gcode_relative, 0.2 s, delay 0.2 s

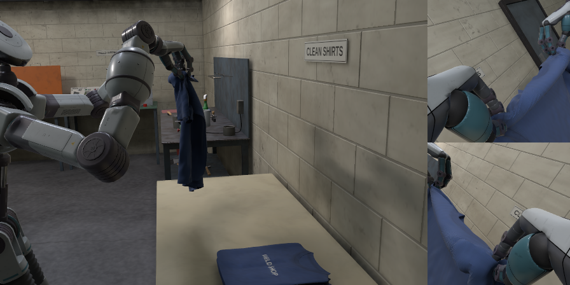R 649 -214 698, 44 24 -87, 77 40 50, 0, tips 16 48 152, 31 67 155, 4 71 156. L 723 133 705, 27 -42 -86, -47 73 -50, 0, tips 22 -51 151, 31 -69 156, 6 -63 153. Base. Camera 233 -1720 774, 33 92 -22, 94 -34 -3

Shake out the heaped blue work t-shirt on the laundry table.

T1 G91 G1 X0.0 Y0.0 Z0.0 A0.0 B0.0 C0.0 S0.0
